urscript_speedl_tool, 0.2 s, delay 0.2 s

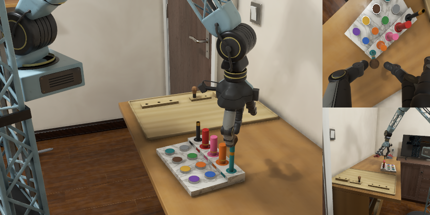R 188 532 997, 2 99 10, 42 -10 90, 42, tips 0 -34 176, 30 125 157, 0 31 178, -30 122 159. Camera 690, -2 41 91, 100 4 0

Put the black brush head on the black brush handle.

speedl(in_tool([0.091, 0.163, -0.069, 0.00, 0.00, 0.00]), a=5)
rq_move(209)
set_thumb([0.000, 0.018, -0.005])
set_index([0.000, -0.010, 0.008])
set_middle([0.000, -0.027, -0.008])
set_ring([0.000, -0.008, 0.008])
